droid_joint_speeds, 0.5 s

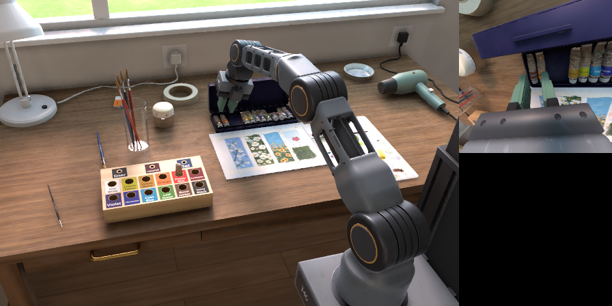R joints 81 55 50 12 63 8, 202 -639 69, 23 -19 -95, -97 3 -24, 22. Torso joints 331. Base. Camera 524 496 794, -23 -76 -61, -96 27 3

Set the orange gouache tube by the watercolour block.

[0.02, 0.03, -0.05, 0.02, 0.01, -0.02, 0.77, 0.000, 0.000, 0.000, 0.000]
